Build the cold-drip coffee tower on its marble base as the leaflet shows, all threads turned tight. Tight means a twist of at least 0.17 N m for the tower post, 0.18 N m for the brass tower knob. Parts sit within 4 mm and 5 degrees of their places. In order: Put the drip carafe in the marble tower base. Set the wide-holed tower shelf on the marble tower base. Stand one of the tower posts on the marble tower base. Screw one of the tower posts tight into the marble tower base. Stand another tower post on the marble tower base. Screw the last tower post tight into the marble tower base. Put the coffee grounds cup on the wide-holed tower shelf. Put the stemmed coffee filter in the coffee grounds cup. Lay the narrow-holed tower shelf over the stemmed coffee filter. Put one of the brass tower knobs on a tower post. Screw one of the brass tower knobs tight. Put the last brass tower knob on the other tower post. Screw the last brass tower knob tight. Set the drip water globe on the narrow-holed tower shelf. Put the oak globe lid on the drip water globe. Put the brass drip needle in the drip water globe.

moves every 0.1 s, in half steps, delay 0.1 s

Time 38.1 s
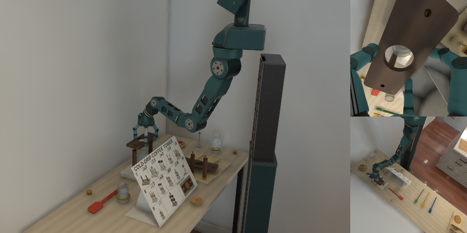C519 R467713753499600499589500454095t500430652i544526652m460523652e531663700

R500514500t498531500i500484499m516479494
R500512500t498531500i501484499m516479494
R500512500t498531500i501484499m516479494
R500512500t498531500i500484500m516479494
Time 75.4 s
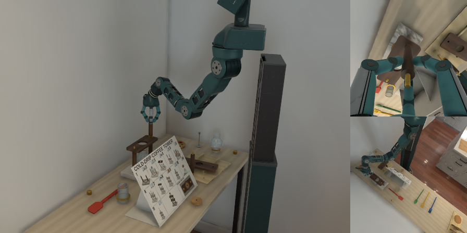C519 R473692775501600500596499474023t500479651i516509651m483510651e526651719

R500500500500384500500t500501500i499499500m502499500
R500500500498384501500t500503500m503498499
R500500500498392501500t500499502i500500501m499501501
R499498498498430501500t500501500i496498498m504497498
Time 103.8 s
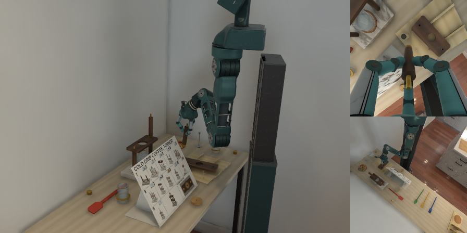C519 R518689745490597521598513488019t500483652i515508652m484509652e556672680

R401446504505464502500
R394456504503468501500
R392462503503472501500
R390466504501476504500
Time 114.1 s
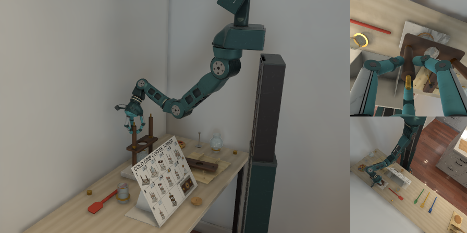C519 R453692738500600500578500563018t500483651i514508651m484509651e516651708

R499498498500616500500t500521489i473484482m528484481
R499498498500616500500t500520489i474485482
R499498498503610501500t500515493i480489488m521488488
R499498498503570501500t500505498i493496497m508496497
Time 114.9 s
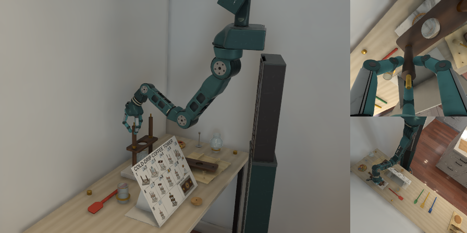C519 R453692738500600500600500506023t500480651i517510652m483510652e520657701

R499500503500384500500t500500499i499499499m500500499
R499500503500384500500t500501500
R498500501500394500500t500499502i500500501m499500502
R499498498498432501500t500501502i502501502m501499502
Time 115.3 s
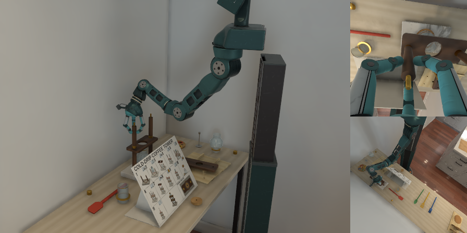C519 R453692738500600500565499576024t500480651i517510651m482510651e514649710

R499498498498480501500t500500501i502501501m500500501
R501500502500542500500t500511495i486492493m514492493
R501500502502590499500t500521489i472484482m526485482
R502500499500612500500t500523487i470483479m530483478
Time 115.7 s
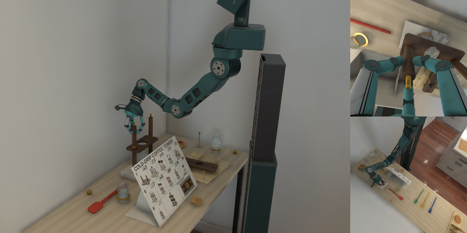C519 R452692738500600500578500562018t500483651i514508651m484509651e515651708

R501498497501616502500t500521489i474485482m528484481
R499498498501616502500t500519490i476486484m526485483
R499498498503608501500t500514493i482489489m519489489
R499498498503570501500t500505498i493496497m507496497
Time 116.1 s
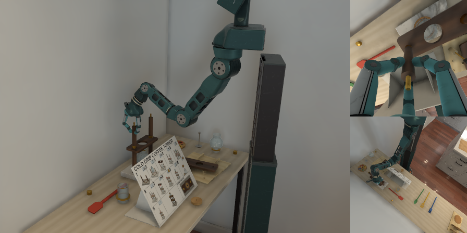C519 R453692738500600500599500487018t500483651i514508651m484509651e520658700

R499498498500520500500t500499500i500500499m499500500
R499498498500458500500t500499500i501500500
R499500498500412500500t500498499i501500499m499501499
R500500500500388500500t500498499i501500499m498501499
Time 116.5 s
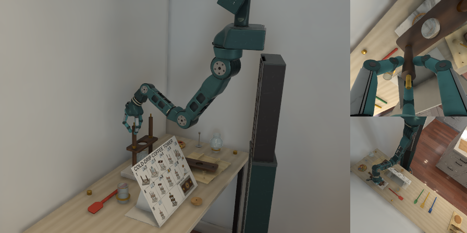C519 R453692738500600500600500506023t500481651i517510651m483510652e520657701

R498498501500384500500t500500499i499499499m499500500
R498498501500384500500t500501500
R498500501500392500500t500499502i500500502m500500502
R498500501498432501500t500501502i503502502m502499501
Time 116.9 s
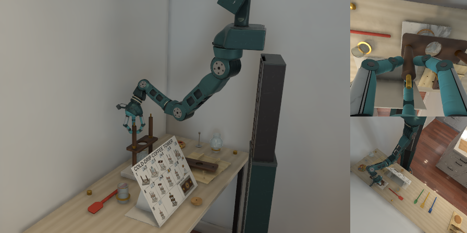C519 R453692738500600500565500576024t500480651i517510651m482511652e514649710

R500500500498482501500t500502499i496497498m505497498
R503500501500542500500t500516492i480488488m521488488
R501498502502588499500t500524486i469482478m531482477
R500498500502612499500t500518491i477487485m524486484
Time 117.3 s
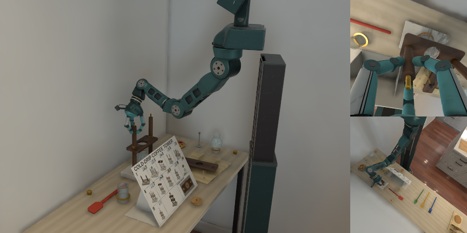C519 R453692738500600500578500563018t500483651i514508650m484509651e515651708

R499498498501616502500t500516492i479488487m523487485
R501498497501616502500t500518491i477487485m525485483
R499498498501608502500t500520489i475485482m527484481
R497496499501570502500i474485482
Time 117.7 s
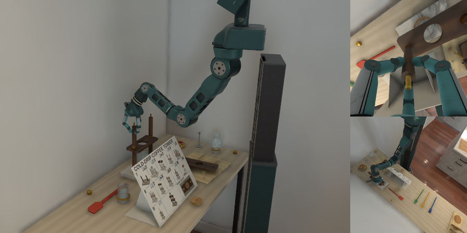C519 R453692738500600500599500487018t500483651i514508651m484509651e520658700

Rt500519489i475486482
Rt500518490i476486484m526485482
hold
Rt500513493i482490489m519489488
Rt500505498i493496497m507496497
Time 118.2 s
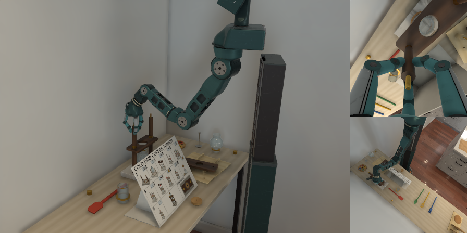C519 R453692738499600500597501475018t500483651i514508651m484509651e521659698

R499496498499490498500t500499500i501500500m499500500
R499498498499452498500t500499500
R499500498499412498500t500499499i501501499m499501499
R500500500500388500500t500498499i501501499m498501499
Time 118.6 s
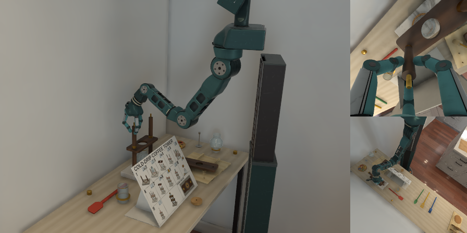C519 R453692738500600500600500505023t500481651i517510651m483510652e520657701

R501500502500384500500t500500499i499499500m499500500
R501500502498384501500t500501500i498499499
R498500501498392501500t500498502i501500501m500500501
R497498499498430501500t500496502m499501501
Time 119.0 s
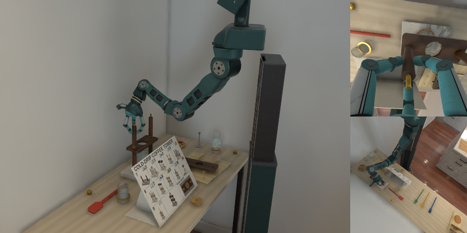C519 R453692738500600500565500576024t500480651i516510651m482511652e514649710

R499498498500480500500t500508496i488493494m513492493
R502500499500542500500t500521489i474485483m527484482
R503500501500590500500t500527484i467481474m534480474
R502498499500612500500t500523486
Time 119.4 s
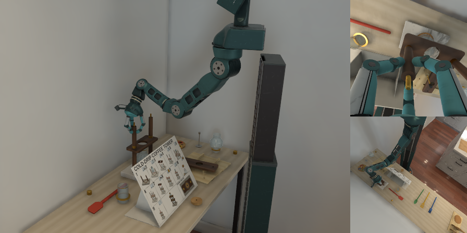C519 R452692738500600500578500563018t500483650i514508650m484509651e516651708

R499498498500616500500
R499498498502618499500
R499498498503610501500t500517491i476486483m525485483
R499496498503570501500t500506497i491495495m509495495
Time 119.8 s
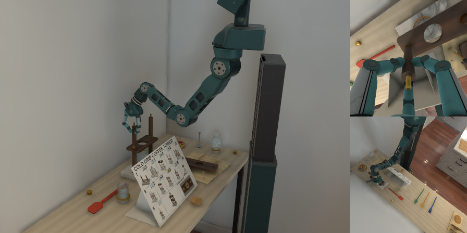C519 R453692738501600500599499487017t500483649i514508650m484509651e520658700

R499496498501520502500t500499500i500500501m500500501
R499498498500458500500t500499500i501500500m499500500
R499498498500412500500t500498500i501500500m499501500
R500500500500388500500i500500499
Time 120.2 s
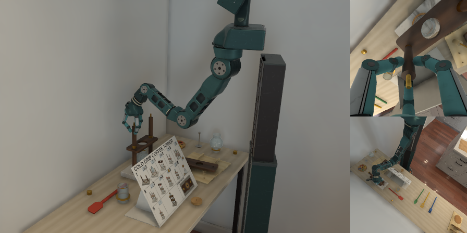C519 R453692738501600500600499506022t500481650i517510651m483510651e520657702

R499500503501384502500t500502499i497498498m501499499
R498500501500384500500t500503499
R498500501500392500500t500495503i503502502m500500502
R500498500498432501500t500499501i497498499m504498499
